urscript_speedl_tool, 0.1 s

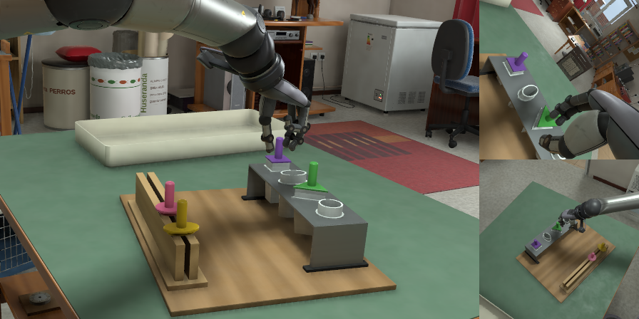R 79 259 933, 1 100 3, 82 -3 57, 24, tips 12 21 105, 20 58 105, 5 58 106, -8 34 55. Base. Camera 432, 2 30 95, 100 -6 0

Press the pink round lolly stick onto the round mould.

speedl(in_tool([0.062, -0.211, 0.002, 0.00, 0.00, 0.00]), a=5)
rq_move(178)
set_thumb([0.000, 0.000, 0.000])
set_index([0.000, 0.000, 0.000])
set_middle([0.000, 0.000, 0.000])
set_ring([0.000, 0.000, 0.000])
set_base([0.000, 0.000, 0.00])
